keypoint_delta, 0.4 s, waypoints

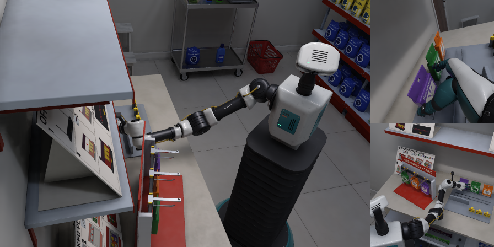R -304 1120 1209, -79 59 -18, -22 0 97, 96, tips 16 -12 123, 24 106 124, 6 106 125, -10 40 66, -22 39 59. Base. Camera 1226, 6 65 76, 100 -10 0

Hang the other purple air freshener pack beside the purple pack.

R481511493500502501500500501t500500500i500500500m500500500r500500500l500500499
